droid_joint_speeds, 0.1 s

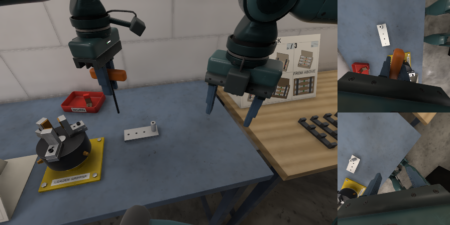R joints 124 51 -101 122 116 -92 109, 347 -183 225, 1 -1 -100, -63 -78 0, 70. L joints 118 22 -101 85 116 -92 -49, 470 69 241, -1 0 -100, -94 34 1, 18. Torso joints 382. Base. Head -10 41. Camera 112 -14 457, 74 -13 -66, -17 -99 0

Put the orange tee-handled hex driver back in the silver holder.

[0.00, 0.00, 0.00, 0.00, 0.00, 0.00, 0.00, 0.37, -0.13, -0.63, -0.19, -0.72, 0.10, 0.24, 0.63, 1.00, 0.000, 0.000, 0.000, 0.00, 0.00, 0.00]
